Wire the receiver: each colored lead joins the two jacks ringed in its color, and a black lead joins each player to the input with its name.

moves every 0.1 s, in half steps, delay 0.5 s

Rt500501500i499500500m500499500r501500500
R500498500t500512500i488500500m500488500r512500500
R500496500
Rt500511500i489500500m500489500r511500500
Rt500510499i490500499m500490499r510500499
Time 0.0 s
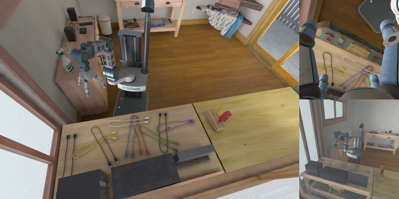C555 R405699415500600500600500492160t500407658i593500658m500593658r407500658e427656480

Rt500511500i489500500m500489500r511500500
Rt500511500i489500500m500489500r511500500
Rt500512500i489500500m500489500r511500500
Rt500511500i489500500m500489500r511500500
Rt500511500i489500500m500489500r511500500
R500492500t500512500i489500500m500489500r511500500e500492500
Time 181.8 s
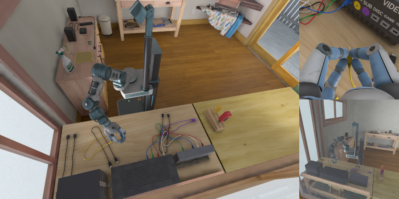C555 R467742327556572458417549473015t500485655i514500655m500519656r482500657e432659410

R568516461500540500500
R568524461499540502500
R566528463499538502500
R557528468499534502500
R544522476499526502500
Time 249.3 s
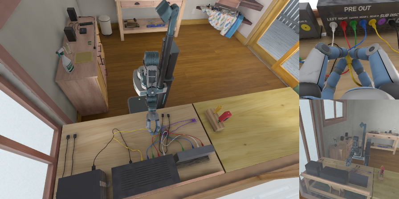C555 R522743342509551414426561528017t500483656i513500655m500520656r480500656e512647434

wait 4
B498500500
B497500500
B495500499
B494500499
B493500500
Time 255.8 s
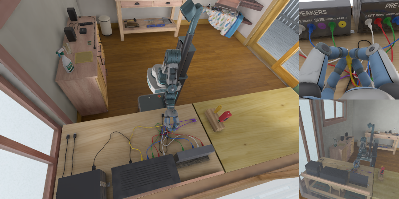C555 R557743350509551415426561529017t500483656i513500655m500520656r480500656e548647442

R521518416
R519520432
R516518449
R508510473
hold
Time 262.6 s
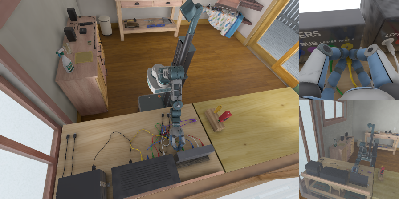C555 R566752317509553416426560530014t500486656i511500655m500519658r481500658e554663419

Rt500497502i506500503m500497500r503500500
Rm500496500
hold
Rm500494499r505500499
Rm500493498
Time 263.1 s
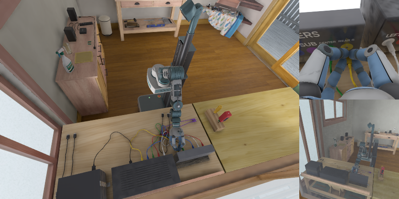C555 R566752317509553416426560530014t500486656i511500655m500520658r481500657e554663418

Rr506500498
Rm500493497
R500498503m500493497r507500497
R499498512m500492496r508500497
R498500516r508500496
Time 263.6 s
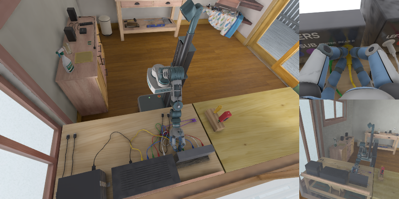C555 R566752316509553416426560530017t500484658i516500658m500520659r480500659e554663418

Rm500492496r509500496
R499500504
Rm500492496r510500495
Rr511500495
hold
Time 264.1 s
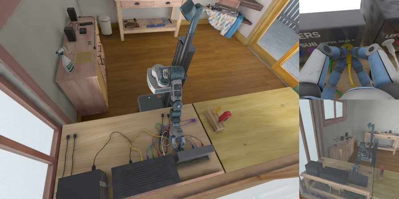C555 R566752317509553415426560530015t500484658i516500658m500518658r480500659e554663419

Rr512500495
Rr513500494
hold
Rm500492496r514500493
R498500499497496500500
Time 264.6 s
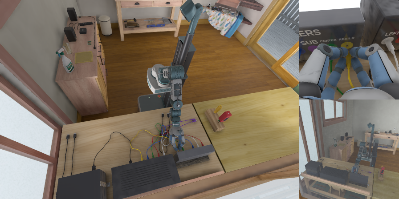C555 R566752318509553415426560530015t500484658i516500658m500517658r480500659e554662419

R498498499494488501500r514500493
R497498498493484500500m500491496r514500493
R497498498491482498500r514500493
R498500499494486498500m500490496r515500493
hold
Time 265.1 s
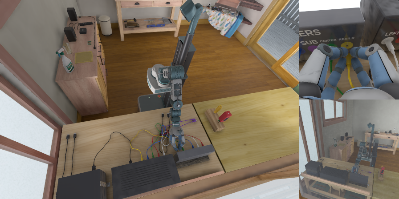C555 R566752318509552415426560529015t500484658i516500658m500518658r481500658e554662419

R502498501m500489495
Rm500488494r514500493
Rm500487494
Rm500486494
Rm500485494
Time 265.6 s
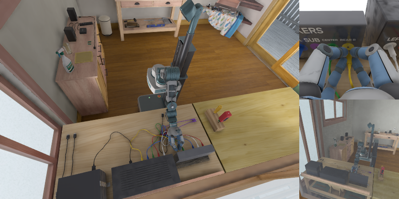C555 R566752317520548414423562517017t500483658i516500658m500519659r483500658e547664417

Rm500485493
Rm500484492r513500494
hold
Rm500483491
R500502500m500482491
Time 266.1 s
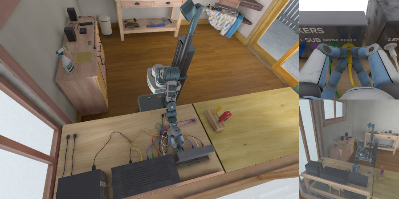C555 R566752317520548414423562517017t500483658i516500658m500520659r484500657e547663417

R501510498m500481490
R500514497r512500494
Rm500480490
Rm500480489
Rm500479489
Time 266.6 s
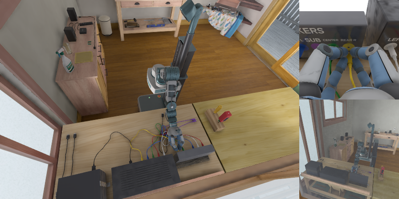C555 R566752317520548414424562517018t500483658i516500658m500520659r484500657e547664417

hold
Rm500478488
R497496498
R494492495
R494492495m500477487
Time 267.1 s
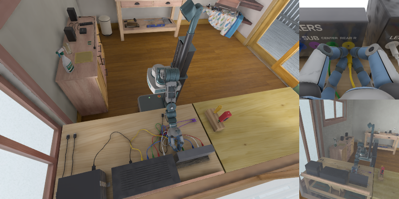C555 R566753317520548414424562517017t500483658i516500658m500520659r484500657e547665416

Rr512500495
R500498500m500476487
Rm500476486
Rm500476486r513500494
Rr514500493
Rm500478487r516500492
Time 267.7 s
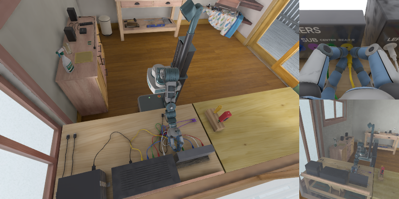C555 R565752316520548414424562517017t500483658i516500658m500520659r483500657e546664416

Rr519500491
Rm500483490r521500490
R506494499m500485491r522500489
R516486495m500487492r523500488
R520484493m500488493r525500488
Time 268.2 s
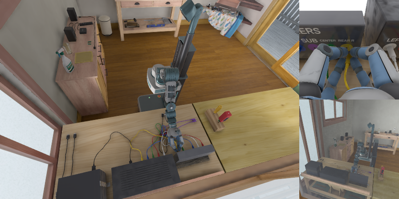C555 R565752316520548414424562517011t500483658i516500658m500513656r478500660e546664416

R514490491m500489494r526500487
R506496489m500489494r526500486
R505496486m500490495r527500486
R505498486m500491495r528500485
R504500488m500491496r529500485
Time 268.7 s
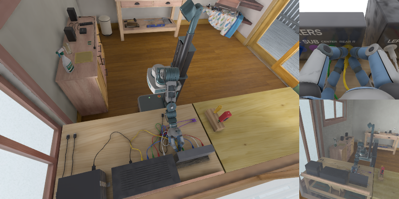C555 R567751316520548415423562517008t500483658i516500658m500511655r477500660e547664417

Rm500491496r529500484
Rr529500484
Rm500489495r529500484
Rr529500484
Rr528500483
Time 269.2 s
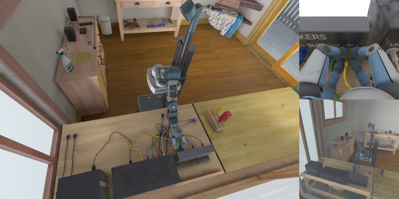C555 R568750315520549415423562518011t500483658i516500658m500514656r478500659e548664417

hold
Rm500484493
Rt500501500i499500500m500487495r511500494
R502500494m500484495r509500496
R502500494m500482493r505500498
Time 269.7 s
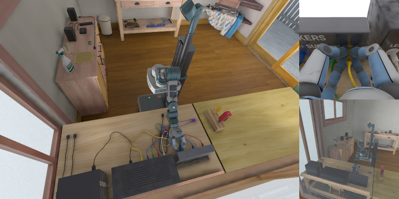C555 R568750315519548415423562518017t500483658i516500658m500519658r483500658e548664417

R502500491m500480492r505500498
R503500487m500479491r504500498
R503500482m500477489r504500498
R505502481m500476489r503500499
R504502478m500475488r503500499
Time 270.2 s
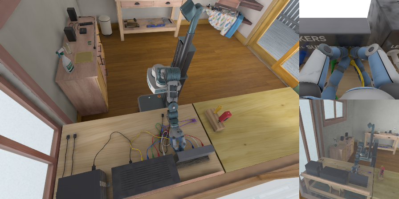C555 R568750314520548415423562517020t500485657i515500657m500524661r490500655e548664416

R505502476t500496502i504500502m500474487r503500499
R504502475t500495503i505500503m500474487
R504502475t500494503i506500503m500473486r505500498
Rt500493504i507500504m500473485
Rt500492504i508500504m500473484
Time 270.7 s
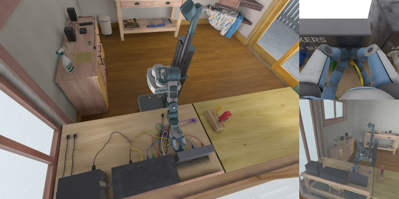C555 R568750313520548415423562517015t500488656i512500656m500522660r487500656e548665416

Rt500491505i509500505m500473484
Rt500490505i510500505m500472484
Ri511500505m500473483r509500496
Rt500489505i512500505m500473483
Rt500488506i512500506m500473483r511500495
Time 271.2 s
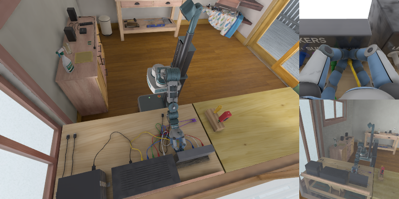C555 R569750313520548415424562517012t500489655i511500655m500520660r483500658e548665415

Rt500487506i513500506r513500494
Rt500477506i524500506m500482485r505500495
R503502480t500470505i530500505m500488486r500500494
R504500485t500467505i533500505m500490487r499500494
R506496489t500468505i533500505m500494490r500500495
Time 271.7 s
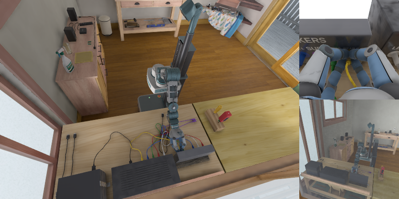C555 R569750313520548415424562517009t500489655i511500655m500517658r481500659e548665415

R508492489t500471505i530500505m500498495r501500497
R508492486t500477504i523500504m500503500r498500499
R509490484t500500501i497500500m500504505r504500499
R509490484t500513496i480500493m500497501r514500495
R505492494502500501500t500521492i469500486m500486495r524500489
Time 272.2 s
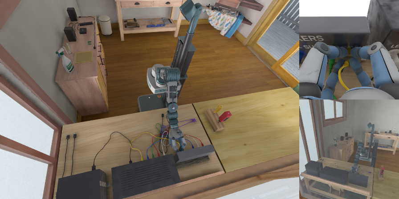C555 R567751314520549415424562518014t500480655i520500655m500513651r476500656e548665416

R489502522518502503500t500517493i473500487m500483492r522500489
R480510545531502506500i484500492r521500490
R484520543530500507500t500505499i493500497m500483491r521500489
R491528526524500505500t500501501i499500501m500488494r517500492
R496524509t500503500i496500499m500485492r520500490
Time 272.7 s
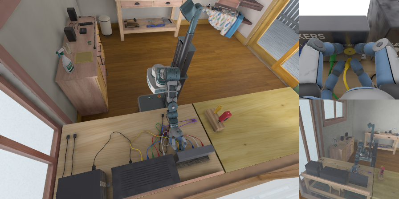C555 R568750314520548414424562517023t500473655i526500655m500516651r477500654e548664416

R498510503t500504498i494500497m500483490r521500489
Rt500507496i491500495m500480489r524500487
R501502498t500503499i496500499m500485493r519500491
R502500497t500497502i505500503m500494498r510500496
R502498497t500491505i513500507m500503502r501500500
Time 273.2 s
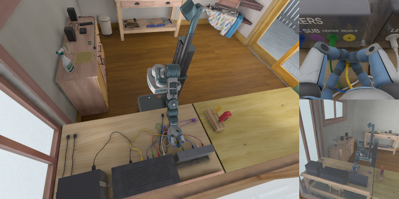C555 R565755322517565426421554529009t500487651i507500648m500514652r479500654e547661420

R502498494t500491504i515500507m500504502r500500501
R503496490t500498501i505500502m500497498r507500497
R504494485t500509495i489500493m500484491r518500490
R505494486t500516492i478500487m500476485r526500485
R504496488t500512493r524500486
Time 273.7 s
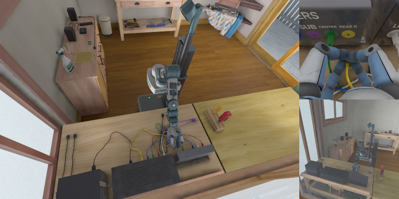C555 R565756322517566426421554530010t500485653i507500650m500515654r479500655e547661419

R503496490t500507497i489500494m500479488r523500487
R502498491t500499501i499500500m500488494r515500493
R502498494t500496503i505500504m500494498r508500497
Rt500504498i495500497m500483491r519500490
Rt500510495i487500492m500477486r526500485
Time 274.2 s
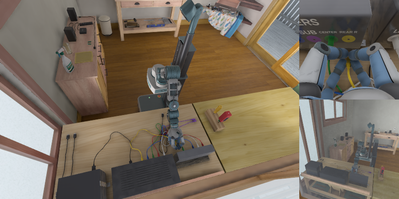C555 R566755319517566426421554530008t500488651i507500649m500515654r481500655e548662418

hold
Rm500477486
hold
hold
hold
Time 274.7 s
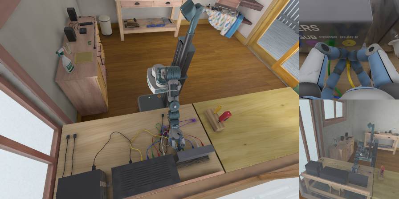C555 R566755317517566426421554530009t500487653i508500650m500515654r480500655e548663418

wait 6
Ri489500494r525500486
Rt500503499i496500498m500485492r518500491
Rt500493503i510500505m500500499r504500498
Rt500487505i519500508m500511503r494500502
Rt500487504i519500507m500512503r493500502
Rm500512503r492500502
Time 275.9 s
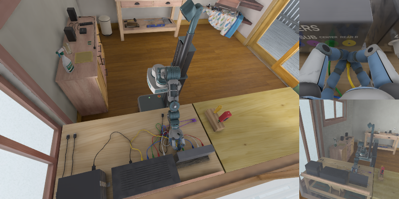C555 R566755317517565426421554530007t500488652i506500649m500514654r481500655e548663418

Rm500506501r495500501
Rm500502500
Rm500499499
Ri501500500
Rm500499500
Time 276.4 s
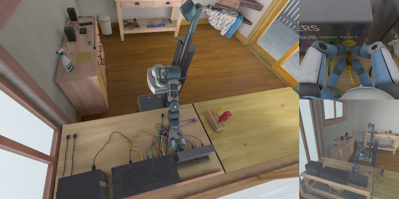C555 R566755317517565426421554530032t500475657i524500657m500525657r475500657e548663418

hold
R498498503
R494494518
R492484534
R491464538497500500500r501500500
R491448536r501500500
R492444534
R493450532
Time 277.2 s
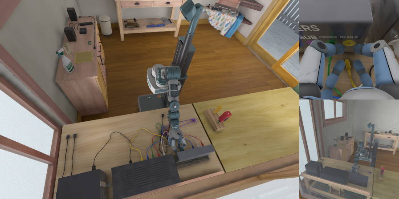C555 R566754317517566426421554530034t500473657i526500657m500527657r473500657e548663418

R496470522
R498488509
hold
hold
R497502500500490500500t500502500i497500499m500496499r504500499
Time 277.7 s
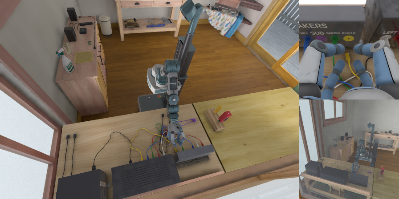C555 R564745326517564425421554529034t500473657i526500657m500527657r473500658e546655428

R494506501502480501500t500508497i487500495m500487495r513500495
R490510500504470501500t500503499i495500498m500494498r506500498
R492512501504464501500t500509496i486500494m500486494r514500494
R492512501504462501500t500500501i501500501m500500501r500500501
R490512500504462501500t500505498i493500497m500493497r507500497
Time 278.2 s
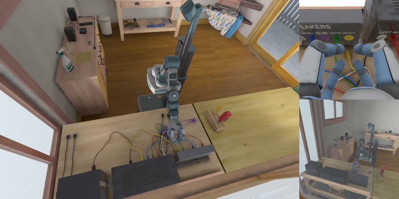C555 R564741329517565426421554528034t500473657i526500657m500527657r473500658e545652431

R493512500504462501500t500495503i509500504m500510504r490500504
R493514500504462501500i508500504
R492518501503464502500m500509504r491500504
R492522501503466502500
R494528501502476501500
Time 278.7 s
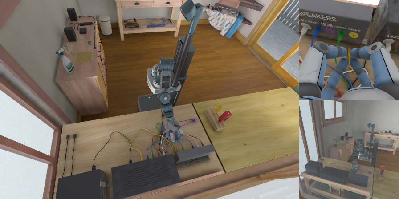C555 R562744329534567434415552510014t500482654i515500653m500514653r486500653e535655427

R497530500502486501500t500499500
R499520502
hold
hold
R500500500
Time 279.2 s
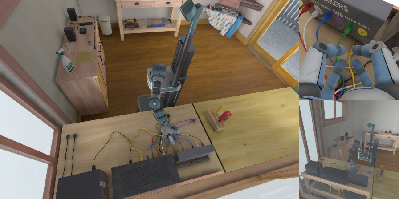C555 R561748330551570450415550484027t500477657i523500657m500523657r477500657e524662419

hold
R500504500
R500514500
R500524500
R500532500
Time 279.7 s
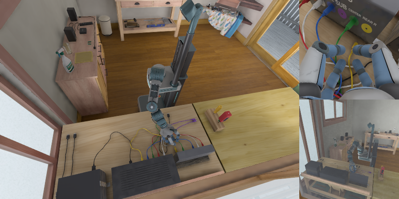C555 R560752330554571454416550479028t500476657i524500658m500524657r476500658e522666416

R500532500
R500526500
R499518502t500505500i495500500m500495500r505500500
R500510500
R500506500t500505500i495500500m500495500r505500500
R502504501t500505500i495500500m500495500r505500500
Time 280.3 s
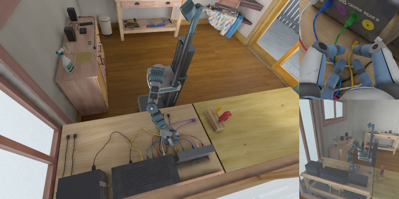C555 R561757330554571454416550479028t500476657i524500658m500524657r476500658e522668414

R500504503t500505500i495500500m500495500r505500500
R500504503t500505500i495500500m500495500r505500500
R500504500t500505500i494500500m500495500r505500500
Rt500505500i494500500m500495500r505500500
Rt500505500i494500500m500495500r505500500
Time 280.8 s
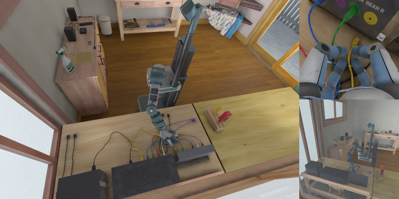C555 R560761329554571454416550479020t500481657i519500658m500519658r481500658e522670412

Rt500505500i494500500m500494500r506500500
Rt500506499i493500499m500493499r507500499
Rt500507499i492500498m500491498r508500498
Rt500508499i490500498m500490498r510500498
R498486503t500508498i492500497m500494497r506500497
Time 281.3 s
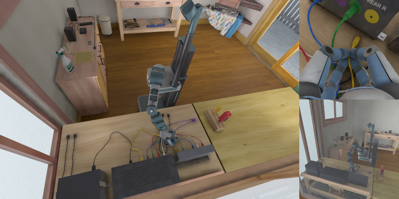C555 R561763330553571454416550479006t500488658i512500658m500513658r487500658e522671412

R492464507t500509495i487500494m500487494r513500494
R487442510t500513493i481500490m500481490r519500490
R485428513t500514493i480500490m500480490r520500490
R486430512r520500490
R489442512
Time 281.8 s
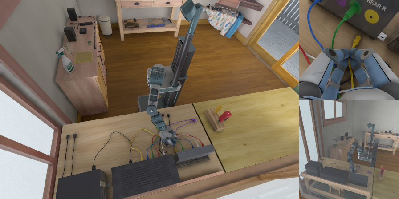C555 R561762330553571454416550479003t500490660i511500661m500512661r488500661e522671412

R492462507
hold
R500496500
hold
Ri481500489
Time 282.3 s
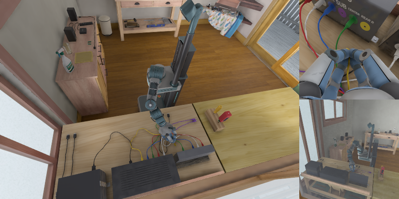C555 R558748332553571454416550479002t500491660i510500661m500512661r488500661e521663419

hold
hold
hold
hold
hold
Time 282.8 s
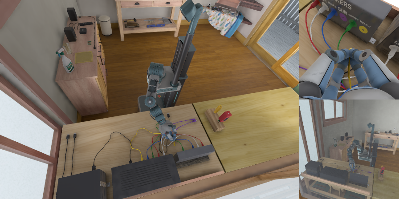C555 R557743333553571454416550479002t500491660i510500661m500512661r489500661e520661421

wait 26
R486496515500496500500
R471490531500492500500
R456484544500490497500
R452482554501488498500
R449482557500486500500
R449484557500484500500
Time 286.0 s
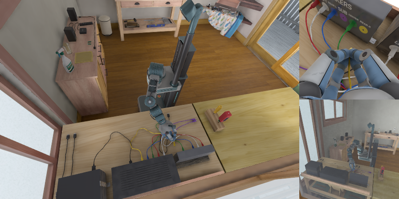C555 R557743333554571454416550478002t500491660i510500661m500512661r489500661e520661421

R448490558500484500500
R450496560500484500500
R450502560501484498500
R450508560501484498500
R450514560502484501500
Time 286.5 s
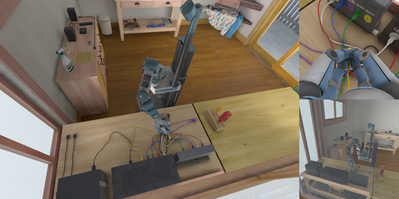C555 R544739347559571460419550469002t500491660i510500661m500512661r489500661e510656430

R451516561502484501500
R452518559500484500500
R450522555501484498500
R454530550501484498500
R456542544502488501500
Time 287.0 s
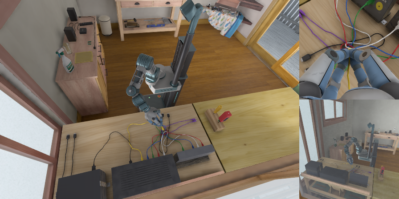C555 R531740363564571469424550458002t500491660i510500661m500512661r489500661e499655436

R461554535502490501500
R461560525
R455562519500496500500
R453558515
R457548513
